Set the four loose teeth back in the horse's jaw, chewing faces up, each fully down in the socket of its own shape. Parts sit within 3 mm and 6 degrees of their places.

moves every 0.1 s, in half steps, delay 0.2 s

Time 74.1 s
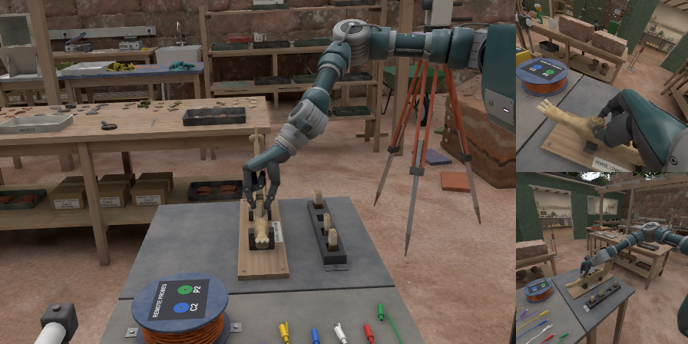C520 R497607482492593465400491500006t516531624i516559625m507545562r490542556l478542551e563529565

R502498499t500499500i500501500r500499500
R502496499t500499500i500501500r500499500
R502490499t500498500i500502500
R503482498t500498500i500502500
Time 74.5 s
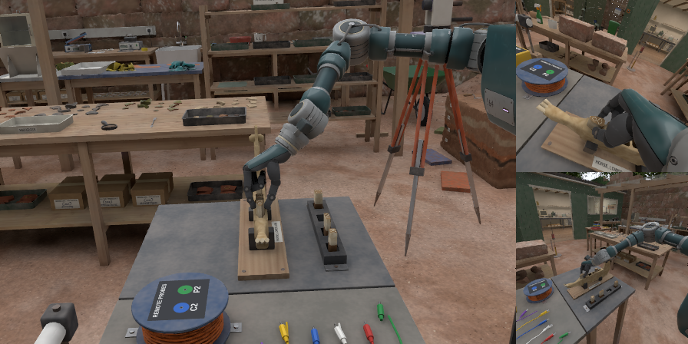C520 R497606483492593465400491500009t516529624i516561626m507545562r490542556l478542551e563529565

R505470497t500494500i500507500m500499503r500499502l500499502
R508466497t500499500i500503500m500499505r500500504l500498504
R523474499497500499500t499498500i499505500m500498507r500499503l500499503
R546492501493498497500m500499507r500499506l501499505
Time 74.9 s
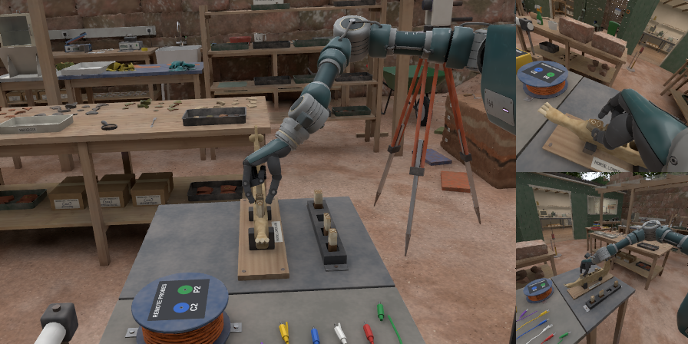C520 R498601482492593465400491500015t516525624i516566626m507544565r490541558l478541553e564525566

R569510503491498497500m500498504
R585520506489498495500m500500502r500500504l501499504
R596528504488498496500m499500502r500500502l500500502e519534547
R599534502487498494500r500500502
